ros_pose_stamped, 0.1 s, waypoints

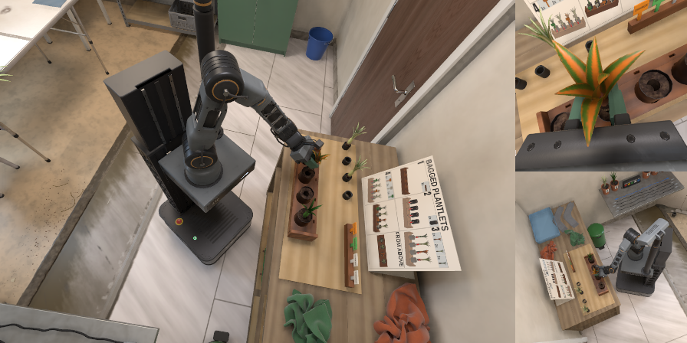R 382 300 186, 80 21 -56, 25 -97 -1, 19. Base. Camera 468 -260 965, -25 41 -88, 74 67 11
pose: {position: {x: 0.3824, y: 0.2996, z: 0.1862}, orientation: {x: -0.876, y: -0.109, z: -0.465, w: 0.062}}
gripper: {position: 0.0194}
base: {forward: 0.0000, left: 0.0000, turn_left: 0.000}

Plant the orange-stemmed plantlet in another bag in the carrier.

pose: {position: {x: 0.3819, y: 0.2976, z: 0.1839}, orientation: {x: -0.877, y: -0.108, z: -0.465, w: 0.061}}
gripper: {position: 0.0077}
base: {forward: 0.0002, left: 0.0000, turn_left: 0.000}
